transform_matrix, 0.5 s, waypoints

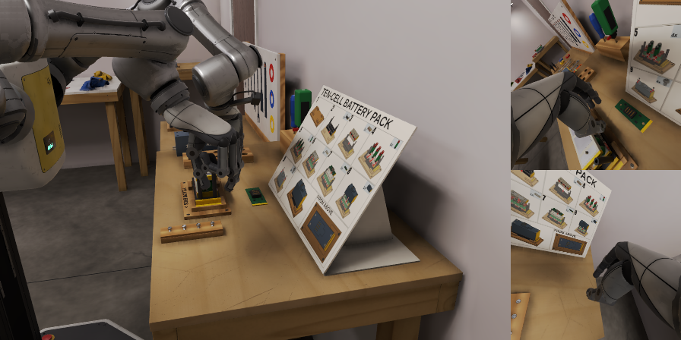R 482 -383 172, 0 0 -100, 87 -50 0, 14, tips 15 29 134, 16 72 135, 7 47 80, -11 44 71. L 556 -88 116, 0 0 -100, -30 -95 0, 36, tips 14 -25 134, 26 -77 135, 7 -77 135, -11 -43 71. Base. Camera 419 -1038 448, 18 91 -36, 98 -21 -2
right matrix: 0.500 0.866 0.003 0.482 0.866 -0.500 0.000 -0.383 0.001 0.002 -1.000 0.172; gripper: 0.014; thumb: 0.015 0.029 0.134; index: 0.016 0.072 0.135; middle: 0.007 0.047 0.080; ring: -0.011 0.044 0.071
left matrix: 0.954 -0.299 0.001 0.556 -0.299 -0.954 0.002 -0.088 0.001 -0.002 -1.000 0.116; gripper: 0.036; thumb: 0.014 -0.025 0.134; index: 0.026 -0.077 0.135; middle: 0.007 -0.077 0.135; ring: -0.011 -0.043 0.071
base: 0.000 0.000 0.000

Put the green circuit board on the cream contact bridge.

right matrix: 0.500 0.866 0.003 0.482 0.866 -0.500 -0.001 -0.383 0.001 0.003 -1.000 0.172; index: 0.016 0.073 0.134; middle: 0.007 0.047 0.079
left matrix: 0.631 -0.776 -0.003 0.579 -0.776 -0.631 0.004 -0.091 -0.005 0.000 -1.000 0.082
